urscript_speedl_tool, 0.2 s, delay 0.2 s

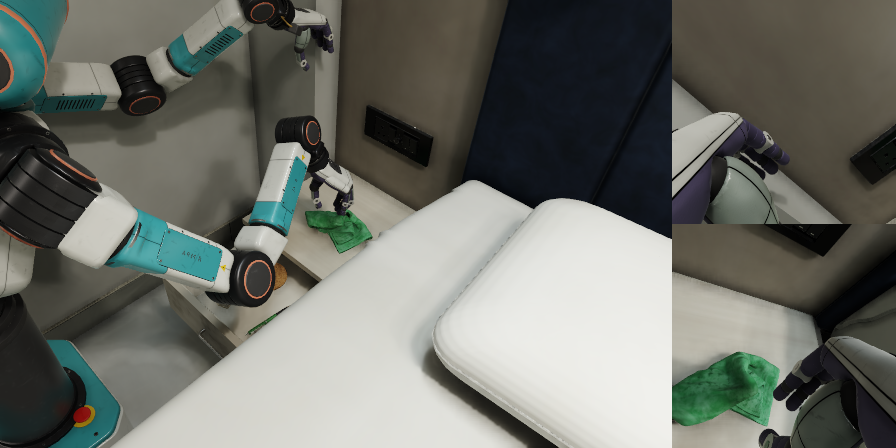R 12 786 903, -17 98 -4, 96 17 21, 28, tips 15 26 122, 21 70 123, 4 69 123, -12 70 120, -28 72 108. L -22 523 1109, 18 97 19, -66 26 -70, 60, tips 15 -10 122, 21 -85 123, 4 -85 123, -12 -86 120, -27 -87 105. Camera 1035, 3 69 73, 100 -4 0

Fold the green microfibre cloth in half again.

speedl(in_tool([0.000, 0.092, 0.043, -0.08, 0.07, 0.65]), a=5) # right
rq_move(187) # right
set_thumb([0.004, 0.003, 0.000]) # right
set_index([0.004, 0.000, -0.003]) # right
set_middle([-0.005, -0.006, -0.001]) # right
set_ring([0.000, 0.000, 0.000]) # right
set_little([0.000, 0.005, 0.000]) # right
speedl(in_tool([0.000, 0.000, 0.000, 0.00, 0.00, 0.00]), a=5) # left
rq_move(90) # left
set_thumb([0.000, 0.000, 0.000]) # left
set_index([0.000, 0.000, 0.000]) # left
set_middle([0.000, 0.000, 0.000]) # left
set_ring([0.000, 0.000, 0.000]) # left
set_little([0.000, 0.000, 0.000]) # left
